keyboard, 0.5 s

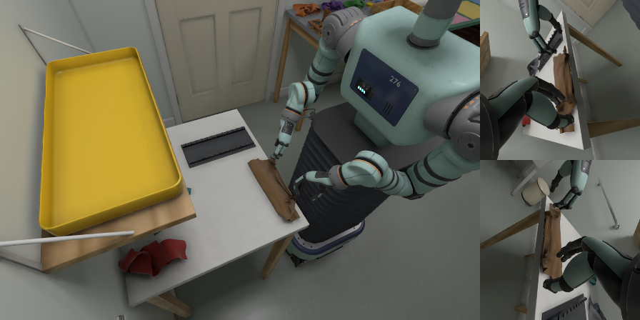R 144 651 528, -31 95 2, -22 -5 -97, 48, tips 12 9 104, 18 70 105, 3 70 105. L 225 655 357, -18 95 -26, 83 0 -56, 31, tips 12 -18 104, 18 -62 106, 3 -61 105. Base. Camera 709, 2 80 59, 100 -3 0

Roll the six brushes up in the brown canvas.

R> a25 r3 s5 k6 e13 l8 z21 thumb 0 -3 0 index 0 5 0 middle 0 4 0 L> a22 r1 s7 i8 q10 l4 z2
